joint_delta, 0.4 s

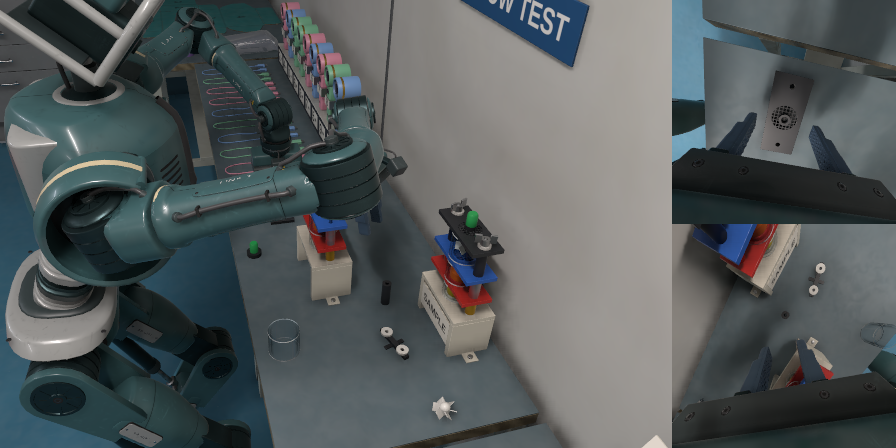R joints 109 20 -106 98 -85 83 -58, 468 -68 174, 16 -13 -98, -73 -69 -2, 36. L joints 104 62 -125 125 -99 70 -28, 353 269 45, 0 5 -100, 100 -2 0, 74. Torso joints 327. Base. Camera 159 -887 790, 23 78 -58, 96 -27 3

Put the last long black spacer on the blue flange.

R396551482425501428489500 B500500500
